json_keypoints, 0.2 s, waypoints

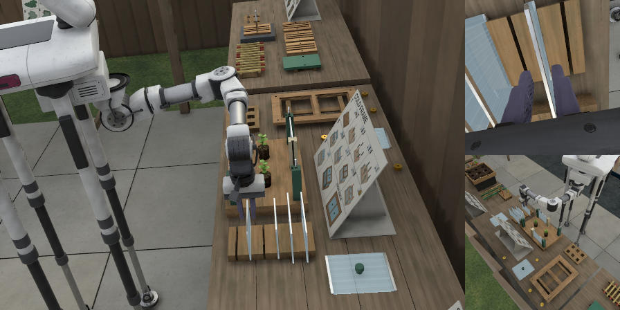R 547 -421 129, 0 0 -100, -97 26 0, 22. Base. Camera 363 -1466 1058, 13 82 -56, 97 -23 -11
{"arm": {"points": [547.0, -421.2, 248.5, 567.1, -426.4, 128.5, 526.7, -415.5, 128.5]}, "base": [0.0, 0.0, 0.000]}

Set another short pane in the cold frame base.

{"arm": {"points": [546.7, -421.4, 229.6, 566.8, -426.6, 109.6, 526.4, -415.6, 109.7]}, "base": [-0.1, 0.1, 0.000]}
